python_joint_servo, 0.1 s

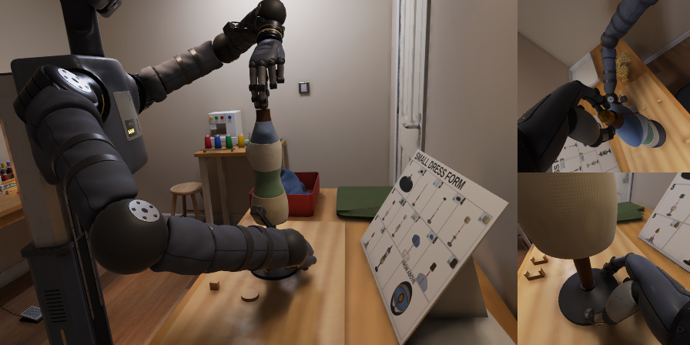R joints 44 47 -77 87 122 -34 -30, 458 -97 834, -36 54 -76, 76 64 9, 70, tips 20 4 124, 24 88 126, 8 89 124, -10 41 65, -21 40 58. L joints 112 18 -91 88 132 -66 -37, 443 -71 1227, 0 1 -100, 25 97 1, 31, tips 15 -24 124, 24 -70 126, 6 -69 125, -10 -40 65, -22 -40 59. Torso joints 760. Base. Camera 394 -878 1270, 3 97 -25, 100 -5 -8
right.servo_j([0.763, 0.824, -1.339, 1.517, 2.130, -0.587, -0.519])
right.gripper.move(0.070)
right.move_thumb(0.020, 0.004, 0.124)
right.move_index(0.024, 0.088, 0.126)
right.move_middle(0.008, 0.089, 0.124)
right.move_ring(-0.010, 0.041, 0.065)
right.move_little(-0.021, 0.040, 0.058)
left.servo_j([1.961, 0.317, -1.593, 1.538, 2.304, -1.157, -0.642])
left.gripper.move(0.031)
left.move_thumb(0.015, -0.024, 0.124)
left.move_index(0.024, -0.070, 0.126)
left.move_middle(0.006, -0.069, 0.125)
left.move_ring(-0.010, -0.040, 0.065)
left.move_little(-0.022, -0.040, 0.059)
torso.move(0.760)
base.move(0.000, 0.000, 0.000)

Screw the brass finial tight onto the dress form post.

right.servo_j([0.749, 0.814, -1.341, 1.499, 2.130, -0.585, -0.535])
right.gripper.move(0.068)
right.move_thumb(0.015, 0.006, 0.124)
right.move_middle(0.006, 0.088, 0.126)
left.servo_j([2.116, 0.375, -1.740, 1.723, 2.154, -0.900, -0.127])
left.move_index(0.024, -0.071, 0.126)
left.move_ring(-0.010, -0.040, 0.066)
